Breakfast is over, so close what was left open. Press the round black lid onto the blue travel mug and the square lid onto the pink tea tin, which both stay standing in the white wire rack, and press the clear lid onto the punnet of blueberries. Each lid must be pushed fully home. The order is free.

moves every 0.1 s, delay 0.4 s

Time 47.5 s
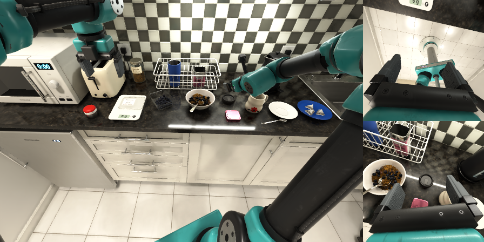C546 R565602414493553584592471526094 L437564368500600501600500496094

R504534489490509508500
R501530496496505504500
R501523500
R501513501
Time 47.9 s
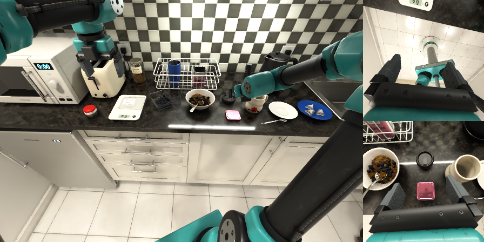C546 R569614405501572569600494505094 L437564368500600501600500496094

R500506501
hold
R500500500499500500500
hold
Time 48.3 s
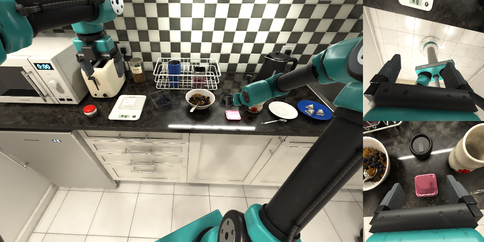C546 R570626404500576565600500499094 L437564368500600501600500496094

hold
hold
hold
R500502501
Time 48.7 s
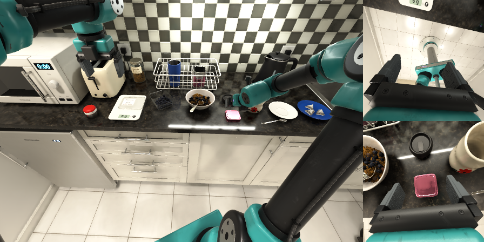C546 R570627404501577564600500499094 L437564368500600501600500496094

R500505502
R499510503500501500500
R499514504
R499517506500501500500
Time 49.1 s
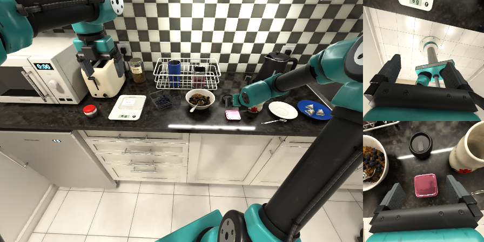C546 R570627404501577564600500499094 L437564368500600501600500496094

R500518506500502500500
R500518506
R500518505
R500518503500501500500
